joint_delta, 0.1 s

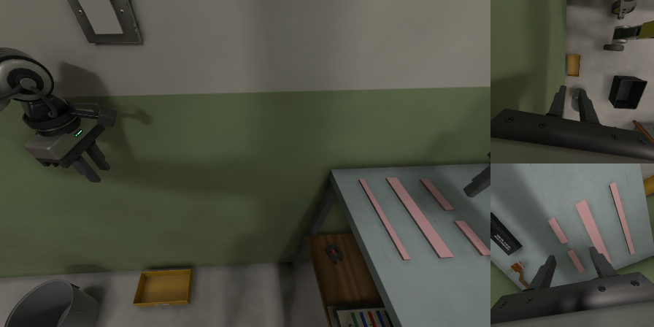R joints 58 94 -61 101 -89 87 22, 342 -500 977, 0 0 -100, 23 97 0, 64. L joints 81 66 -80 107 -93 93 -57, 421 309 977, 1 -1 -100, -99 15 -1, 24. Torso joints 435. Base. Camera 121 -2 1309, 69 -2 -73, -3 -100 0

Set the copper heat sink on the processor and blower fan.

R500504499503501498500500 L500503501504500500501500 B513500500
